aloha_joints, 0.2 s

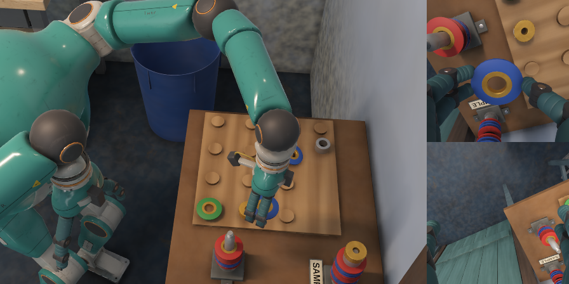R joints 154 80 -83 110 129 -105 -22, 393 -194 299, 0 0 -100, 0 100 0, 126, tips 0 -75 146, 12 74 147, -12 74 147. L joints 141 41 -103 64 -59 86 138, 607 59 158, 0 -2 -100, -2 100 -2, 50, tips 0 34 145, 12 -32 146, -12 -33 147. Torso joints 359. Base. Camera 768 -486 1089, -28 54 -79, 88 47 1
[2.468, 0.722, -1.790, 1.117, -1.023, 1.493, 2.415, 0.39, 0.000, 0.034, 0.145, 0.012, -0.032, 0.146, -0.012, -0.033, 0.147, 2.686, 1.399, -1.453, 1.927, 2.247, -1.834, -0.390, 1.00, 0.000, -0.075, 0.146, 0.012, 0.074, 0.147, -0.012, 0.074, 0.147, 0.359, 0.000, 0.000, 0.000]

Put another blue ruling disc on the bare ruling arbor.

[2.498, 0.671, -1.748, 1.075, -1.013, 1.548, 2.298, 0.27, 0.000, 0.020, 0.142, 0.012, -0.022, 0.144, -0.012, -0.023, 0.145, 2.686, 1.400, -1.453, 1.928, 2.247, -1.834, -0.390, 1.00, 0.000, -0.075, 0.146, 0.012, 0.074, 0.147, -0.012, 0.074, 0.147, 0.359, 0.000, 0.000, 0.000]
